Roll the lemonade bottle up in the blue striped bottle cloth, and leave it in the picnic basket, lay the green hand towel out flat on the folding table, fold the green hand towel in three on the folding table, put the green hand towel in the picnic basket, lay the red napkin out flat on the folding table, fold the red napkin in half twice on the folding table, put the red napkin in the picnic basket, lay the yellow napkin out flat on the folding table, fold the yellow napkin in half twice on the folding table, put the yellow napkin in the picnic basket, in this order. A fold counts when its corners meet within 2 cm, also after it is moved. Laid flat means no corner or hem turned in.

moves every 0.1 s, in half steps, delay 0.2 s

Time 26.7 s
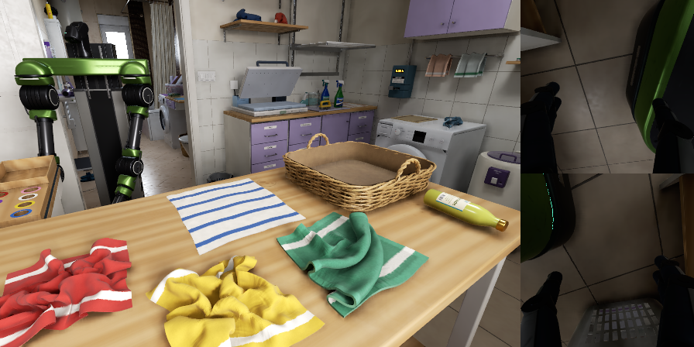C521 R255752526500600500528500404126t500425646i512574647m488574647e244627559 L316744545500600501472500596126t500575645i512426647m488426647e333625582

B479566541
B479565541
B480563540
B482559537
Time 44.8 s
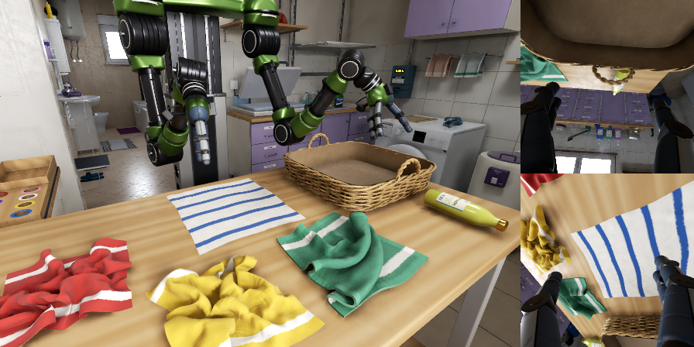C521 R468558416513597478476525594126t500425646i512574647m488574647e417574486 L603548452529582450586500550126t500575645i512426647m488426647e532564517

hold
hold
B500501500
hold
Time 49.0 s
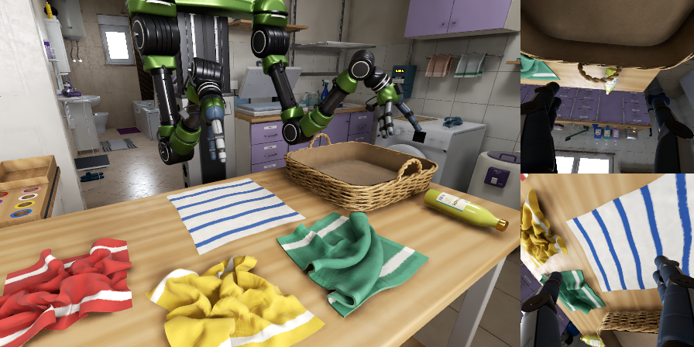C521 R477558420513597478476525594126t500425646i512574647m488574647e426574489 L612548455529582450586500550126t500575645i512426647m488426647e541564520

L582502430513500508500t500494502i500503501m500503501
L585506423515498508500t500486504i500511503m500511503
L579508424515498508500t500497499i500504499m500504499
L573510425515498508500t500500498i500502499m500502499
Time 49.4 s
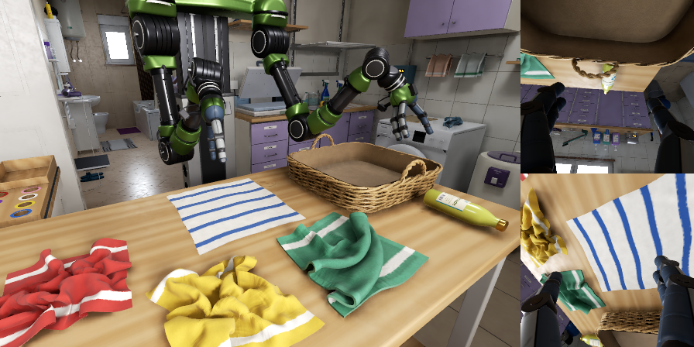C521 R477558420513597478476525594126t500425646i512574647m488574647e426574489 L621549448526585454587500550119t500568647i512432647m488432647e547559515

L563512427515498508500t500503497i500499498m500499498
L557514426513498508500t500498500i500502500m500502500
L548524425511500506500t500483503i500513502m500513502
L542536426509500505500t500496501i500503501m500503501
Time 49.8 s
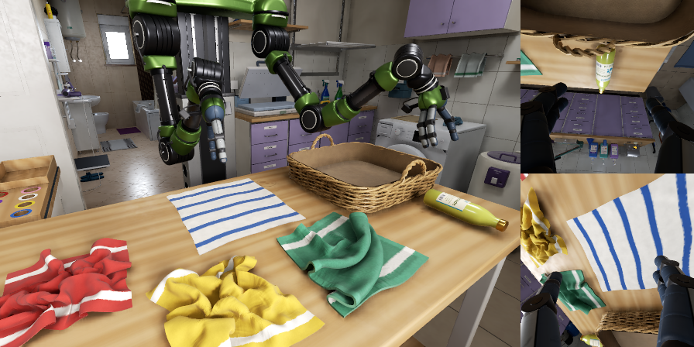C521 R477558420513597478476525594126t500425646i512574647m488574647e426574489 L632551436522590462586500551113t500565646i512436647m488436647e556548505

L537554427507500505500t500487501i500510501m500510501
L531568428507500503500t500508497i500494498m500494498
L522582427507500503500
L515586433507500503500t500510498
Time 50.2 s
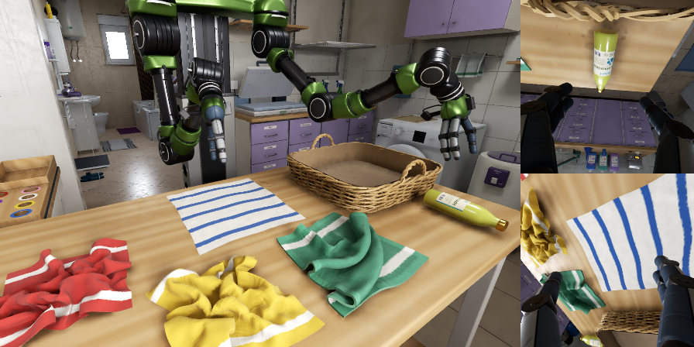C521 R477558419513597478475525594126t500425646i512574647m488574647e426574489 L640557424519593467586500551092t500554648i512445648m488445648e561537496

L508566452
L502538473i500499500m500499500
hold
hold
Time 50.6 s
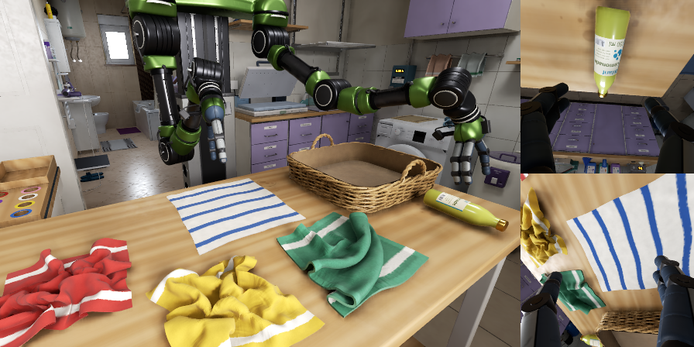C521 R477558419513597478475525594126t500425646i512574647m488574647e426574489 L643570414517594471586500551109t500564645i512438646m488438646e564525489

hold
hold
hold
hold
L497498505
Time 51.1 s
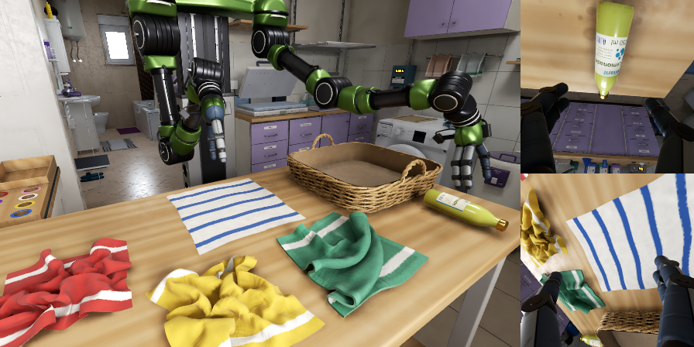C521 R477558420513597478475525594126t500425646i512574647m488574647e426574489 L643571413517594471586500551109t500564645i512438647m488438647e564524489

L497496505
hold
L496496503
hold
hold
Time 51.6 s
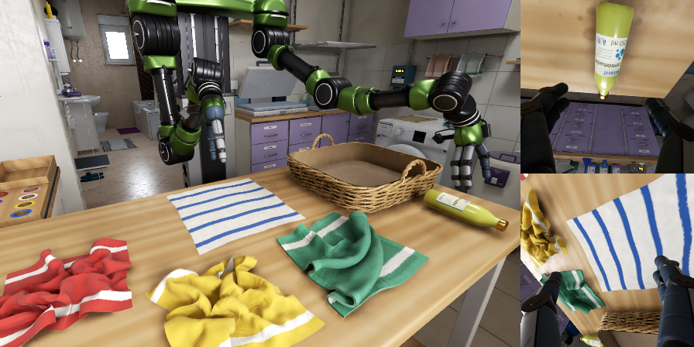C521 R477558420513597478475525594126t500425646i512574647m488574647e426574489 L642571413517594471586500551109t500564645i512438647m488438647e564524489

L498510498500502500500
L501522494
L502532489500504500500
L504534487
L502536488500504500500
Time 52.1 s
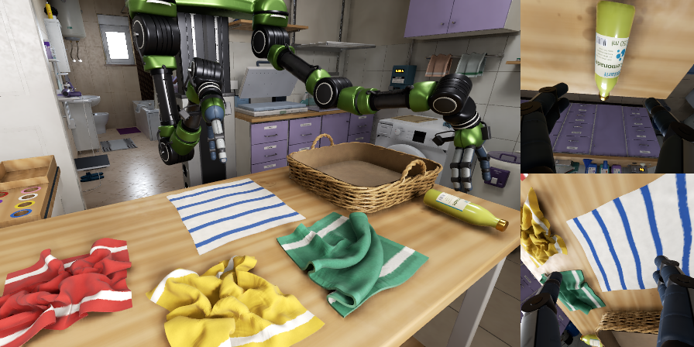C521 R477558420513597478475525594126t500425646i512574647m488574647e426574489 L643573412517594471586500551109t500564645i512438647m488438647e564524488

L502534488500504500500
L501524492
hold
hold
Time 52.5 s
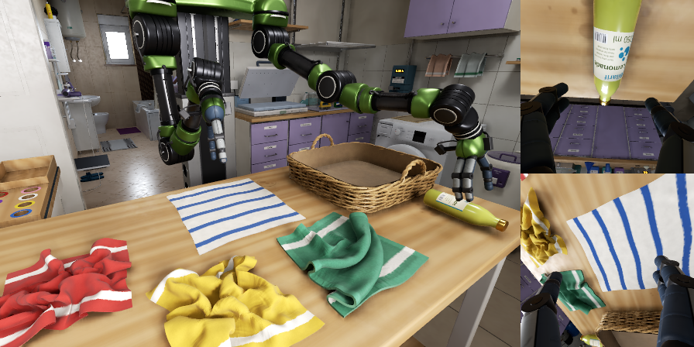C521 R477558419513597478475525594126t500425646i512574647m488574647e426574489 L644579410516594471587500549109t500564645i512438647m488438647e566519486

hold
hold
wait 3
L495496507
hold
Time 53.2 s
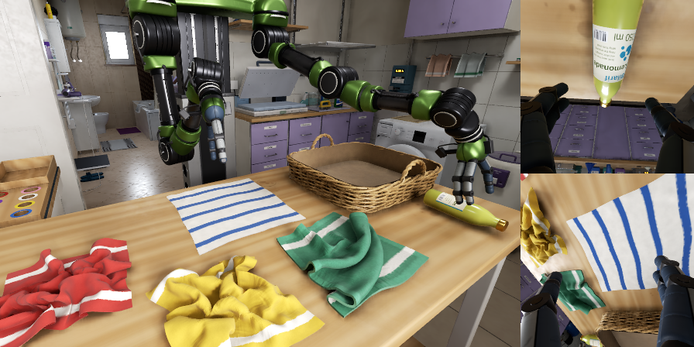C521 R477558420513597478475525594126t500425646i512574647m488574647e426574489 L644580409516594470588500548109t500564645i512438647m488438647e566515485

hold
hold
hold
hold
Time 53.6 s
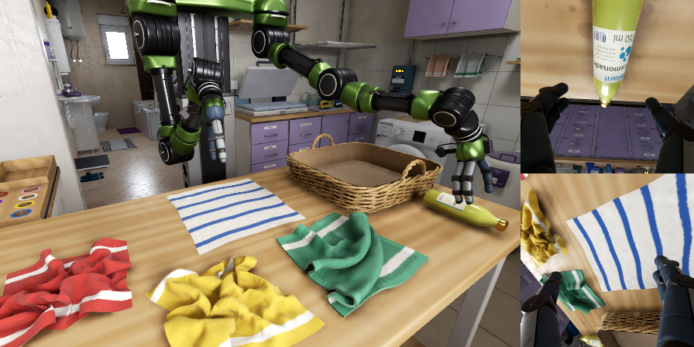C521 R477558420513597478475525594126t500425646i512574647m488574647e426574489 L644580410516594470587500548109t500564645i512438647m488438647e566517486

hold
R498500502
R498502502 L496500503
hold
R498504500e504506497 L496502503e500506500
R498506500 L496502503e500508502
R498506500 L497504505
R498506502 L497506505
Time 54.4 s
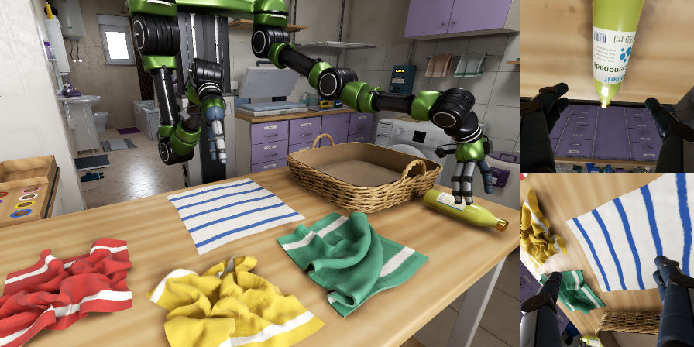C521 R477559420513597478475525594126t500425646i512574647m488574647e426574489 L644580410516594470588500548109t500564645i512438647m488438647e566517486

R498508502e502508498 L497506505e500506500
R498510502e502510498 L497508505e500508500
R498510502e504512497 L497508505e500510500
R498510500e502512498 L496508503e502508498
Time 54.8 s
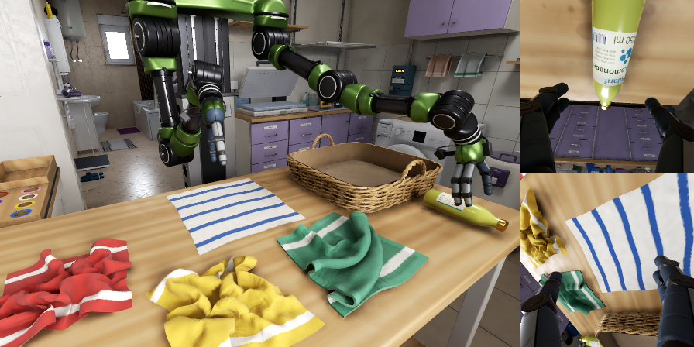C521 R477560420513597478475525594126t500425646i512574647m488574647e426576489 L644582410516594470588500548109t500564645i512438647m488438647e566519486

R498512500e502512498 L496510503e502506498
R498512500e502512498 L496510503e502508498
R498512502e502512498 L496510503e502508498
R498512502e502514498 L498510502e502508498
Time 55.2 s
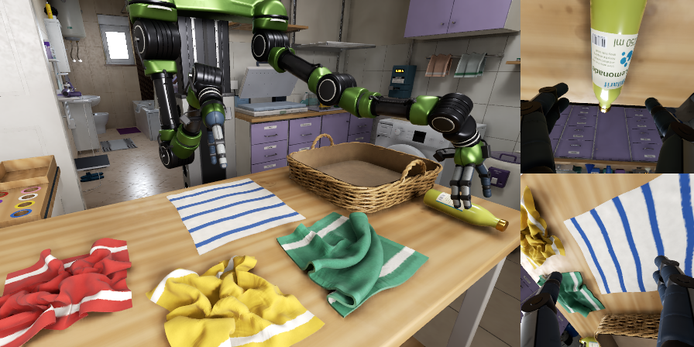C521 R477562419513597478475525594126t500425646i512574647m488574647e426578489 L644583410516594470588500548109t500564645i512438647m488438647e566521486

R498514502e502514498 L496512503e502508498
R498514500e502514498 L498512502e502506498
R498514500e502512498 L496512503e502508498
R498512500e502512498 L496512503e502508498
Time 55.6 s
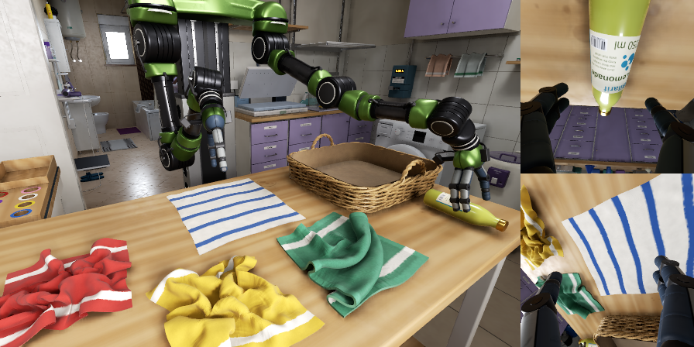C521 R477564420513597478476525594126t500425646i512574647m488574647e426580489 L643586410516594470588500548109t500564645i512438647m488438647e566523486

R498512502e502512500 L497512505e500510500
R498512502e502512500 L497510505e502508500
R498512502e500512500 L497510505e502508498
R498512502e502512498 L498508502e502504498
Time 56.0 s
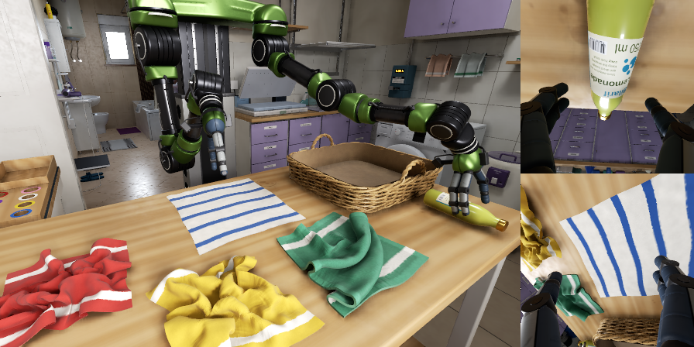C521 R477566419513597478475525594126t500425646i512574647m488574647e426582489 L643588410516594470588500548109t500564645i512438647m488438647e566526486

R498510502e502512498 L498508502e502506498
R498510500e502510498 L498508502e502506498
R498508500e502508498 L496508503e500506498
R498508500e500508500 L496506503e500504498
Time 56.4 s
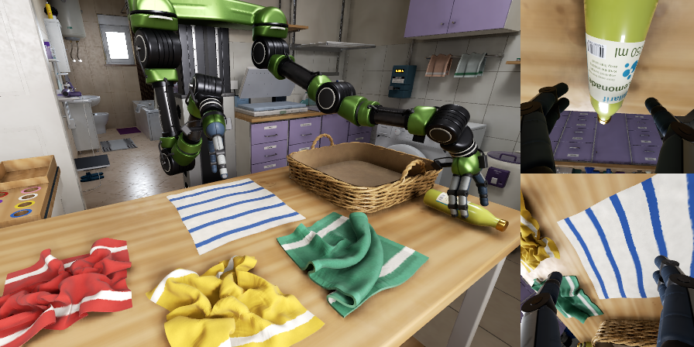C521 R477568420513597478476525594126t500425646i512574647m488574647e426584489 L644590410516594470588500548109t500564645i512438647m488438647e566528486

R498508502 L496506503e500500500
R498506502
R498506502 L496504503
hold
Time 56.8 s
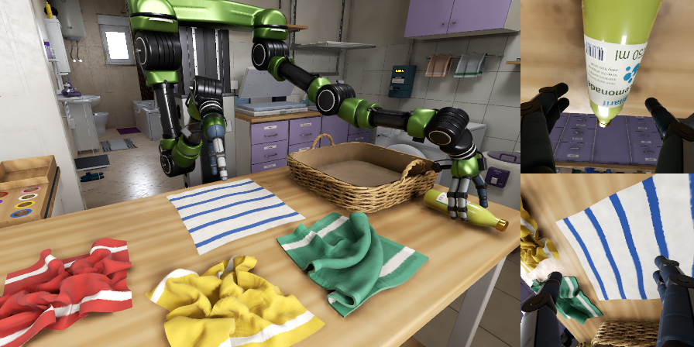C521 R477570419513597478475525594126t500425646i512574647m488574647e426586489 L644591410516594470588500548109t500564645i512438647m488438647e566529486

hold
hold
hold
Lt500494500i500506500m500506500
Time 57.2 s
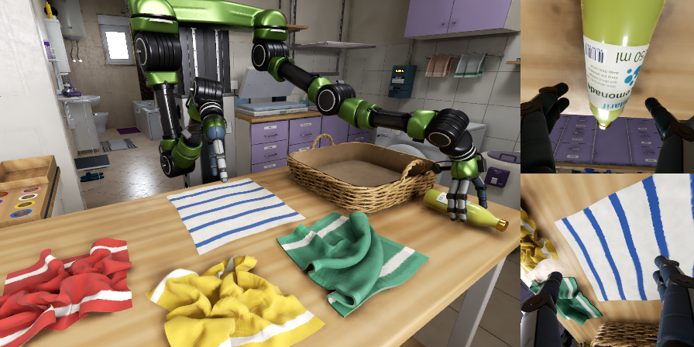C521 R477570420513597478475525594126t500425646i512574647m488574647e426586489 L643592410516594470588500548109t500564645i512438647m488438647e566529486

Lt500488500i500512500m500512500
Lt500488500i500512500m500512500
Lt500488500i500512500m500512500
Lt500488500i500512500m500512500
L497498505t500488500i500512500m500512500
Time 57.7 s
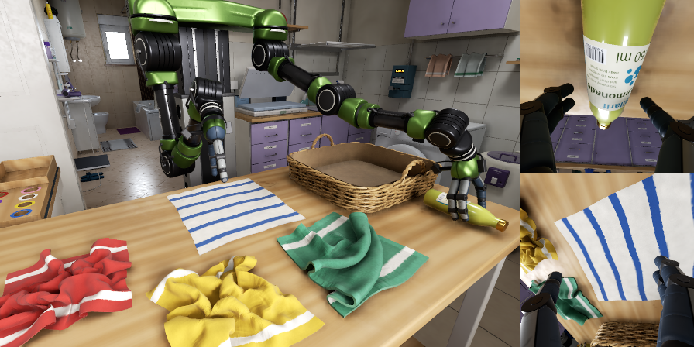C521 R477571420513597478475525594126t500425646i512574647m488574647e426586489 L643592410516594470588500548090t500554645i512447647m488447647e566529486

Lt500488500i500512500m500512500
Lt500488500i500512500m500512500
Lt500496500i500503500m500503500
Lt500499500i500501500m500501500
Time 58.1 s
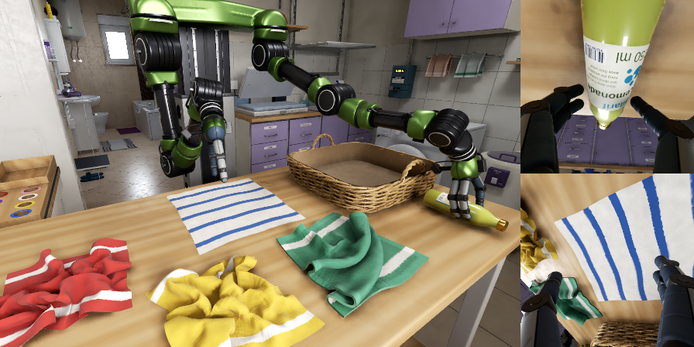C521 R477571420513597478475525594126t500425646i512574647m488574647e426586489 L643592410516594470588500548063t500541645i512461647m488461647e566529486

Lt500497500i500502500m500502500
Lt500487497i500510498m500510498
Lt500478494i500517496m500517496
Lt500476492i500519495m500519495
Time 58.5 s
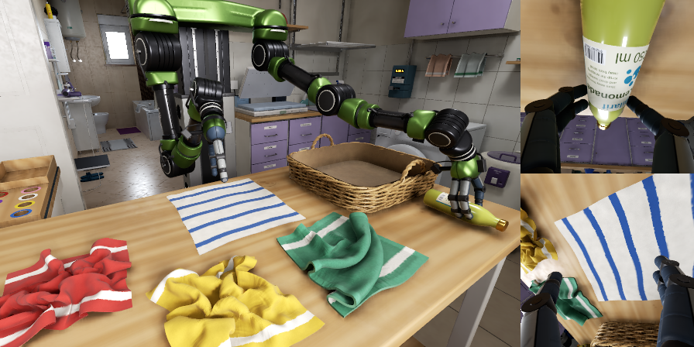C521 R477570420513597478475525594126t500425646i512574647m488574647e426586489 L644592410516594470587500548052t500535646i512466647m488466647e566529486

Lt500477493i500519496m500518496
Lt500477493i500520495m500519495
Lm500519496
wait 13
L496494503
R498490500e504492497 L496486503e500490500
R498476500e504478497 L496472503e500476500
R498458500e503462495 L496454503e500462500
R496442503e507450493 L497436505e500450500
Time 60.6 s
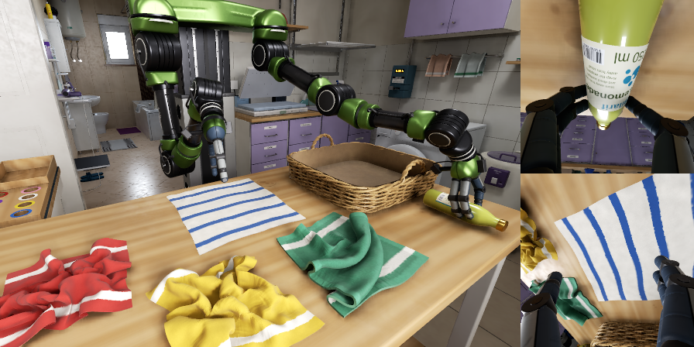C521 R477570420513597478475525594126t500425646i512574647m488574647e426586489 L643592410516594470588500548048t500532644i512467646m488468646e566529486

R496434503e511444490 L497424505e500446500
R496438503e507444493 L497430505e502442500
R498442502e505446495 L497434505e502440498
R498444500e504446497 L497440505e502438498
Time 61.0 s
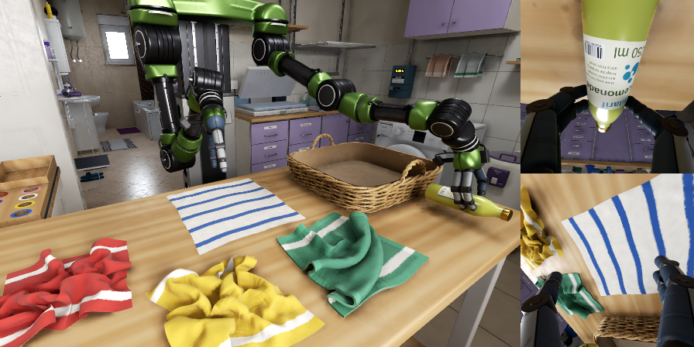C521 R477563419513597478476525594126t500425646i512574647m488574647e427580488 L644585410516594470588500548048t500532644i512467646m488468646e566524486

R498444500e502444498 L496438503e502438498
R498444500e502444498 L496440503e502436498
R496446503e500444500 L496440503e502436498
R496446503e500446500 L495440505e502436498
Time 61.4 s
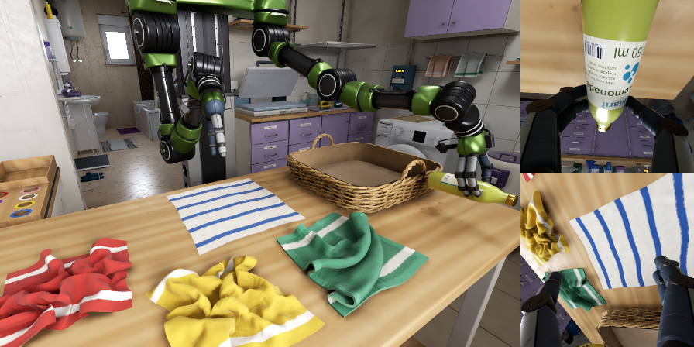C521 R477553419513597478475525594126t500425646i512574647m488574647e428571488 L644575410516594470588500548048t500532644i512467646m488468646e566516487

R496448503e498444500 L497442505e502436498
R498446502e500444500 L497442505e502436498
R498450502e498446502 L497446505e503434495
R498460502e493448507 L496456503e503434495
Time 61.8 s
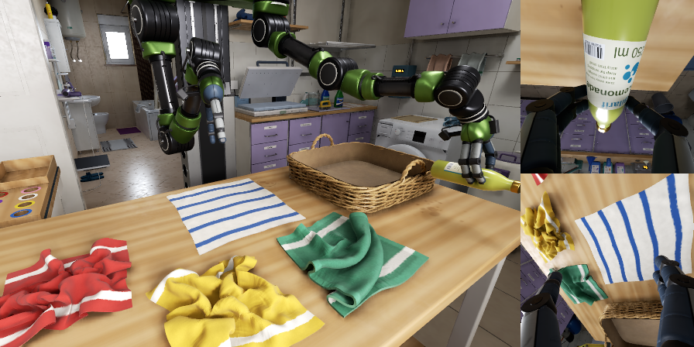C521 R477545420513597478475525594126t500425646i512574647m488574647e428563488 L644567410516594470588500548048t500532644i512467646m488468646e566508487

Re493466507 Le503448493
L494484503
hold
hold
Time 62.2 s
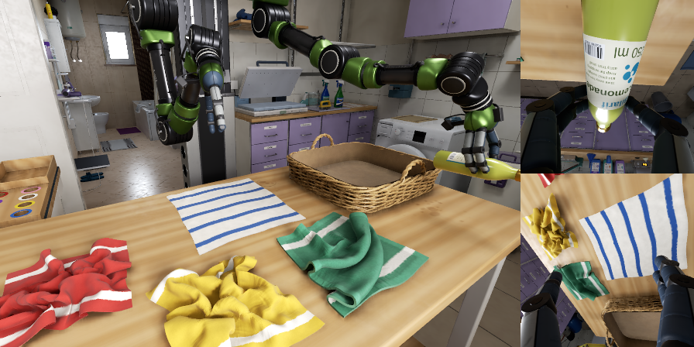C521 R477538420513597478475525594126t500425646i512574647m488574647e427555489 L644560410516594470588500548048t500532644i512467646m488468646e566499486

hold
hold
hold
B500495500
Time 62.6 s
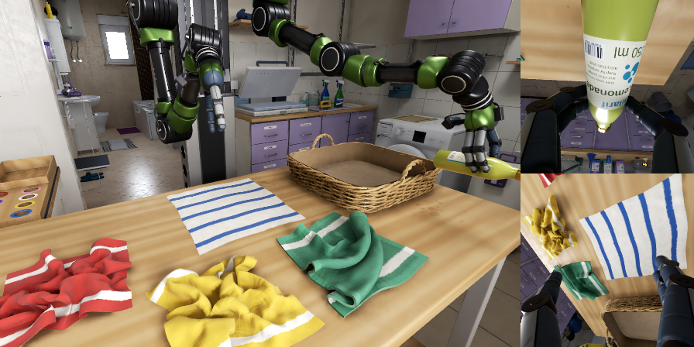C521 R477538420513597478475525594126t500425646i512574647m488574647e426554489 L644560409516594470588500548048t500532644i512467646m488468646e566498486

B499483500
B499468500
B498454500
R483500493 B498446499
